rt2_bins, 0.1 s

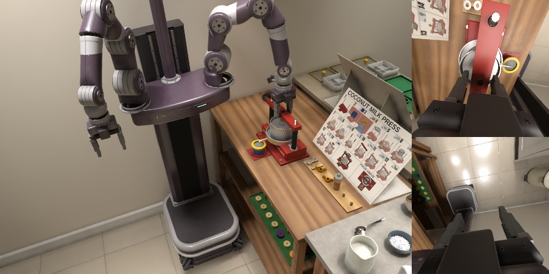R 281 -319 1098, 1 0 -100, -1 -100 0, 78. L 202 426 957, 2 1 -100, -2 -100 -1, 50. Base. Camera 1258 -222 1831, -75 20 -63, 33 94 -11

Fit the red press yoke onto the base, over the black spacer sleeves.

0 128 128 128 128 128 128 42 128 128 128 128 128 128 117 128 128 128
